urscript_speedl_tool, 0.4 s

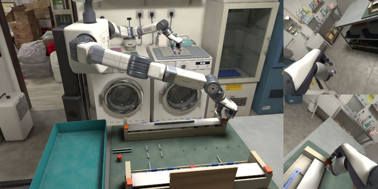R 392 621 890, -3 100 -2, 100 3 9, 5, tips 16 33 124, 15 62 125, 7 45 65, -10 42 58, -21 41 53. L 255 503 1585, 11 99 -1, -89 11 44, 7, tips 15 -31 124, 15 -62 125, 6 -43 74, -10 -40 66, -22 -39 59. Camera 717, -1 47 88, 100 1 0

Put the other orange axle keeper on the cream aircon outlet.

speedl(in_tool([0.000, 0.000, 0.003, 0.00, 0.00, 0.00]), a=5) # right
rq_move(242) # right
set_thumb([-0.001, -0.016, 0.004]) # right
set_index([-0.002, 0.019, 0.006]) # right
set_middle([0.000, 0.000, 0.000]) # right
set_ring([0.000, 0.000, 0.000]) # right
set_little([0.000, 0.000, 0.000]) # right
speedl(in_tool([0.000, 0.000, 0.000, 0.00, 0.00, 0.00]), a=5) # left
rq_move(237) # left
set_thumb([0.000, 0.000, 0.000]) # left
set_index([0.000, 0.000, 0.000]) # left
set_middle([0.000, 0.000, 0.000]) # left
set_ring([0.000, 0.000, 0.000]) # left
set_little([0.000, 0.000, 0.000]) # left
